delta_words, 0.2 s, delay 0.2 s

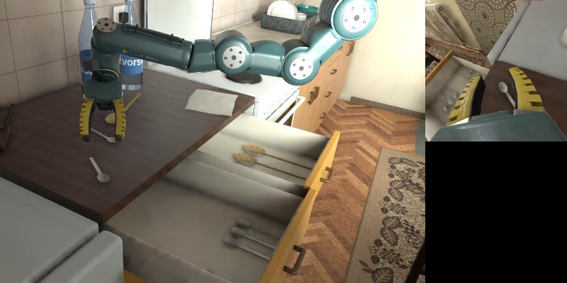R -206 399 733, 13 59 -80, -99 0 -17, 51. Base. Camera 1359, 4 47 88, 100 -9 0

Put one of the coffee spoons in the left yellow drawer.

R down 33 close 1 B500500500
